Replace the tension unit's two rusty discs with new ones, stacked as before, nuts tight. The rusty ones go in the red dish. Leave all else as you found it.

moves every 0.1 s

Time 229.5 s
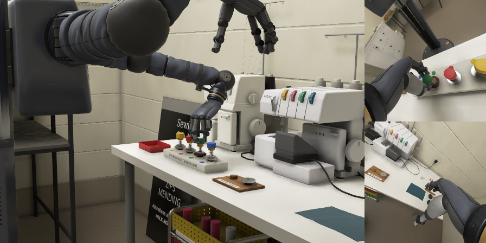C508 R532499511500600500590500544096t515488623i521606624m504606625r487607622l472604602e486491435 L515576653500600500569500573021t514471624i524435625m506435625r490460562l479461556e459509664

L499499500500447499500t503482495m500508497l500500498
L499499500499447499500t503484495i499507498m500507497r500499497l500500498e453499539
L500499500499448499500t503486496i499506498l500499498
L500499500499448500500t503487497i499505499m499506498r500499498
L500499500499448499500t503488497r500499498l500499499e457490524
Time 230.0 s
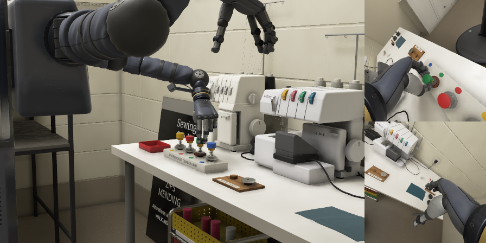C508 R532499511500600500590500544096t515488623i521606624m504606625r487607622l472604602e486491435 L515576653499600501470499595022t515471624i524435625m506435625r490459558l479460552e436508682

L500499500500453499500l500499499
L500499500500459499500t501488497r500499499e476479512
L500499500500463500500t501489497m500505498r500498499l500499499
L500499500500468500500t501490498
L500500500499472499500t501492498i499505499m501504499
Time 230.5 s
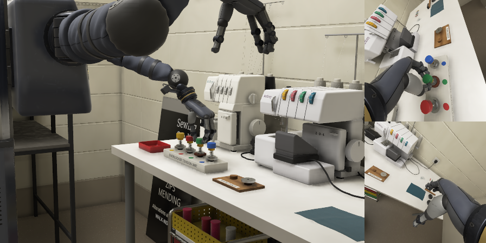C508 R532499511500600500590500544096t515488623i521606624m504606625r487607622l472604602e486491435 L515576653499600501413499550022t515472624i524434625m506435625r490457556l478458551e424498688

Re500500501 L500500499499473500500t500493498i499503499m501503499e497492501
L500500499500472500500m500502499r499500501l501500501e495508501
L500500499500468500500
L500499500500464500500t503490498i499504499m500504499
L501499500500460500500t504486497i499507499m500507498
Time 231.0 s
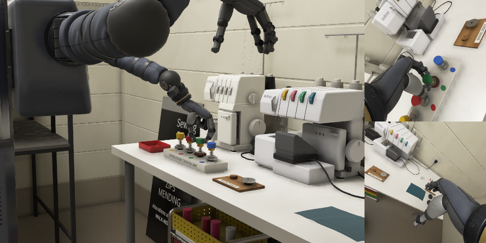C508 R532499511500600500590500544096t515488623i521606624m504606625r487607622l472604602e486492435 L514575653500600500400500496023t514472624i524434625m506434625r490457557l478458552e423500688

L501499500500454500500t504482495i498509498m500509497
L501499500500449500500t503483495m500508497r500500499l500500499
L501499500501447500500t502485496i499507498m500506498e536513482
L501499500501447500500t502488497i499506498m500505498
L501499501501447501500t502489498i499504499m500504499e540511475
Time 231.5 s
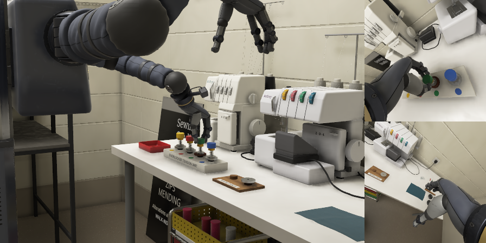C508 R532499511500600500590500544096t515488623i521606624m504606625r487607622l472604602e486491435 L515575653501600500434500425022t514472624i524435625m507436625r490457556l478458551e437508681

L501499501500447501500t503491498i499503499m500503499
L501499501500447501500t503492498m500502499e535513471
L500500500500451501500t503493498i500501499r500500501l501501501e532502473
L500500500500459501500t503493499i500501500m500501500r500501502l501501502e528489478
L500499500500471501500t503491498i500502499m500503499r500501503e521487484
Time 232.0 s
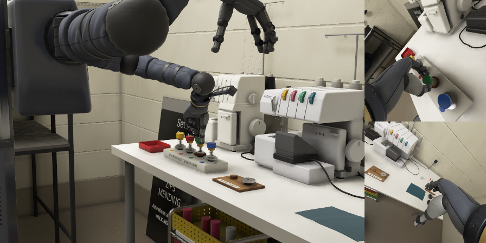C508 R532499511500600500590500543096t515488623i521606624m504606625r487607622l472604602e486491435 L515575653501600500526499404023t514473624i523435625m507435625r490458557l478459552e454510668

L500499501500486501500t504487497i499505499m500505498r500500501
L500499501500496501500t504485496i499506498m499507497r500499499
L500499501t504486497i499506499r500499498l500499499
Lm500506498
L500499501500501501500t502492498i500503499m500503499
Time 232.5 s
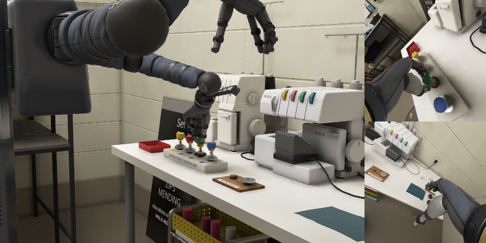C508 R532499511500600500590500543096t515488623i521606624m504606625r487607622l472604602e486491435 L515575653501600500538500408022t514472624i523435625m506436625r490457557l478459552e456509666

L500499501500504501500t500499500i500500499m501500500r500500501l500501501
L500499501500510500500t500501500i500498500m500498500
L500499501499520500500t500502500i500497500m500497500
L500500501499532501500t500503499i500496500m500496499e487489515
L499500500500543501500t500503500i500498500m500497500
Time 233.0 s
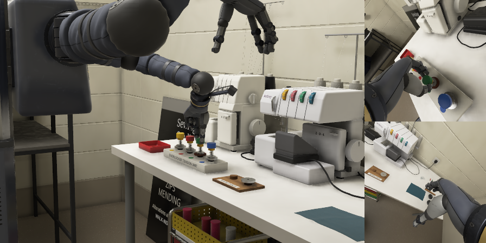C508 R532499511500600500590500544096t515488623i521606624m504606625r487607622l472604602e486491435 L515575653500600500509500400029t514476625i523432625m506432625r490457558l478459553e453506671

L499500500500549500500t500502500i500499500
L499500500500551500500m500498500r500501502l501500501e468486525
L499500500500551500500i500499500r500502504l500500503
L499500500500551500500t501500500r500500504e462488523
L499500500499551500500r500499503l500500503
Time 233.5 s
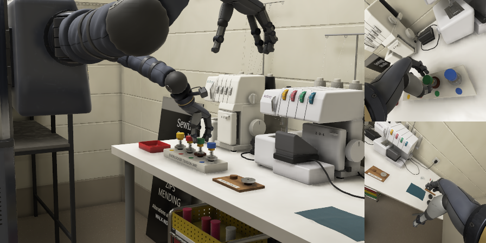C508 R532499511500600500590500544096t515488623i521606624m504606625r487607622l472604602e486491435 L515575653500600500425500434033t514478624i523430625m506429625r490459561l478459555e435499683

L500500500499551500500r500500502e468489515
L500500500499547500500i500499500r500500502l500500502
Re499500500 L500500501499538500500e491481504
L500500501499530500500r500500502
L501499501499527499500r500501501l501501501e505480497
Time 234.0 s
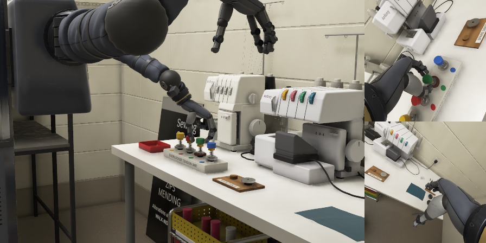C508 R532499511500600500590500543096t515488623i521606624m504606625r487607622l472604602e486491435 L514575653499600500400499502034t515478624i523429625m506429625r490458564l478459558e426491687

L501500500500525499500r500501501
L501499501500523499500r500501501e500500500
L500500501500522500500l500501501e495518503
L500500501500522500500e493528504
Re500500500 L500500500500524500500
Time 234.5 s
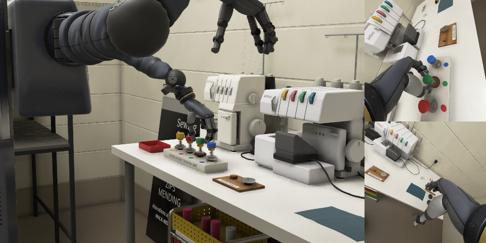C508 R532499511500600500590500544096t515488623i521606624m504606625r487607622l472604602e486492435 L515575653500600500412500548034t515478624i523429625m506429625r490460566l478461559e426494687

L499500500500529500500l501500500
L500500499500535500500
L500501499500540500500
L501500500500546500500
L500500500500550500500e540512478
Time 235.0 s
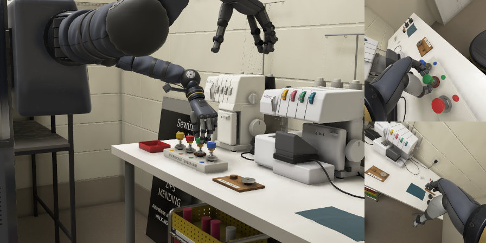C508 R532499511500600500590500543096t515488623i521606624m504606625r487607622l472604602e486491435 L515575653500600500461500592034t515478624i523429625m506429625r490460566l479461559e434505683

L500500499500552500500
L500500499501552500500
L499500500501552500500e546500464
L500500501501552500500
L500499501501552500500
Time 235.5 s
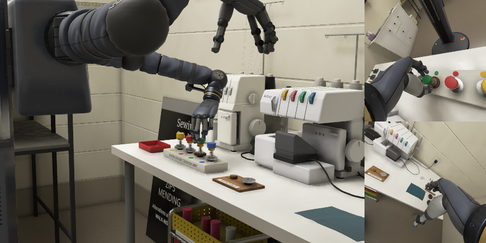C508 R532499511500600500590500543096t515488623i521606624m504606625r487607622l472604602e486491435 L515575653501600499553501585034t515478624i523429625m506429625r490460566l479461559e457507666

L500500501502549500500
L500499501502541500500e520495477
L500499501502529500500
L500499502501515500500
hold
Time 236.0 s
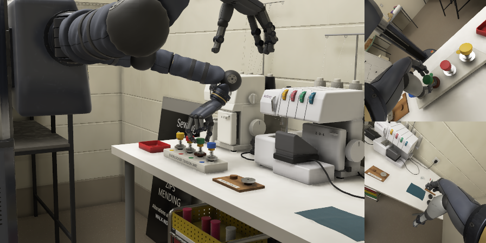C508 R532499511500600500590500544096t515488623i521606624m504606625r487607622l472604602e486491435 L515575653500600499593500537034t515478624i523429625m506429625r490460566l479461559e465506656

hold
hold
L500500500501500500500t500495500i500504500m500504500
hold
Lt500495500i500504500m500505500
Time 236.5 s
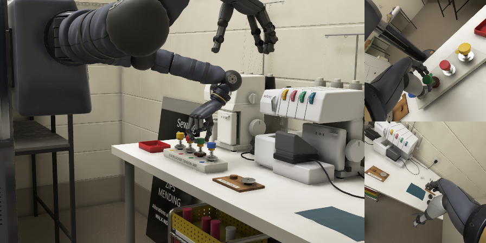C508 R532499511500600500590500544096t515488623i521606624m504606625r487607622l472604602e486491435 L515575653500600500593500536030t515475624i523431625m506431625r490460566l479461559e465506656

Lt500499500i500501500m500501500
Lt501488497i500504499m500505498r500500499l500500499
Lt502478493i499509498m500509496r500500497l500500497
L500500500500495500500t502482494i499507498m500507497l501500497
L499500500500483500500t502481494i499507498m500508497r500500497
L499499500500470500500t503480493i499509497m499509496r500500497l501499497e491501513
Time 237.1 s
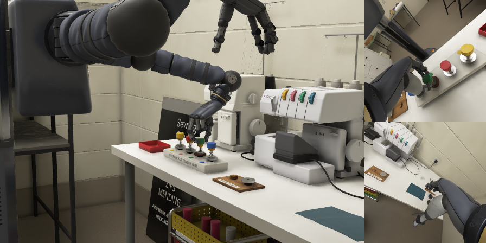C508 R532499511500600500590500543096t515488623i521606624m504606625r487607622l472604602e486491435 L515575653500600500591500542022t515471624i524434625m506434624r490460563l479461557e465507657

L499499500500458500500t503477492i499510497m499511496
L499499500499451500500t503474491i498511497r500500497l500500498
L499499500499448500500t504473489i498512496m500512495r500500497l500500498e464500538
L499499500500447500500t504474490l500500498
L499499499500447499500t503476492i498511497m500510496r500499498l500499498
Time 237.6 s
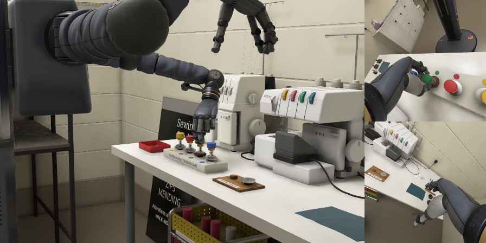C508 R532499511500600500590500544096t515488623i521606624m504606625r487607622l472604602e486491435 L515575653499600501531499595021t515470624i524434625m506434624r490460559l479460553e449507673

L499499499499447499500t503478492i498510497e451495534
L500499500499447499500t503480493i498509497m500509497r499499498l500499499
L500499500499450499500t503482494i499508498m500508497r499499499l500499499e462488521
L500499499500456499500t502483495m500507498
L501499499500460499500r500498499e483477509
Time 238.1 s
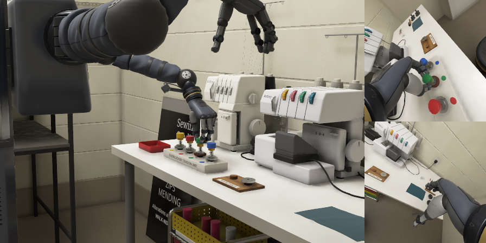C508 R532499511500600500590500544096t515488623i521606624m504606625r487607622l472604602e485491435 L515575653499600501435499576022t515471624i524434625m506434625r490459557l478459551e428502686

L501499499499466499500t501484495e492473505
L501499500499473499500i499507498
L501499500500477500500t502484495m499506497
L501499500500478500500e509472495
L501499500500478500500t502483495m500507497
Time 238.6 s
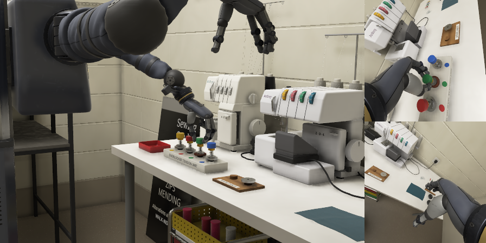C508 R532499511500600500590500543096t515488623i521606624m504606625r487607622l472604602e485491435 L515575653500600500408500538022t515471624i524434625m506435624r490457556l478459551e427488686

L501499500500477501500t502481494i498508498
L501499500500474500500t503479493i498510497m500509497
L501499500500472499500
L501499500500470499500
L501499500500462500500i499509497e510514497
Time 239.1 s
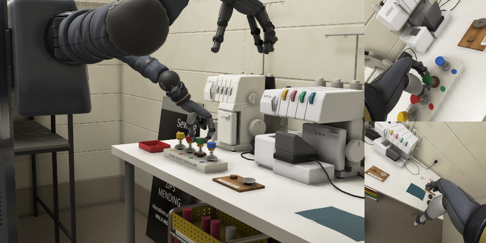C508 R532499511500600500590500544096t515488623i521606624m504606625r487607622l472604602e486491435 L514575653500600500401500488021t515471624i523434625m506435624r490457556l478459551e427491687

L502499500500453500500
L502499501500448500500e532510485
L501499501500447500500t503480493m500507497
L501499501501447500500e538510477
L501499501501447501500t503481494i498507498m500506497
